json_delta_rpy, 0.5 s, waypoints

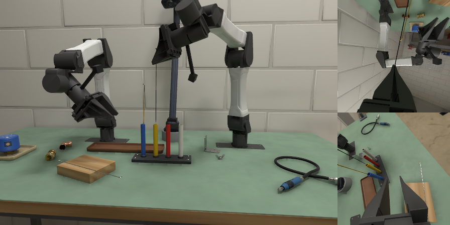R 373 -142 185, 4 70 -71, 97 -19 -13, 30. L 268 -24 347, -32 -91 -27, 94 -34 3, 1. Camera 1055 140 306, -98 -15 -16, -15 99 0

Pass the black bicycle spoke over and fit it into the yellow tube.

{"right": {"position": {"x": -0.1, "y": 0.0, "z": -0.1}}, "left": {"position": {"x": 6.3, "y": -5.1, "z": -59.2}, "rotation": {"roll": 1.8, "pitch": 2.5, "yaw": 0.0}, "grip": 0.00}}
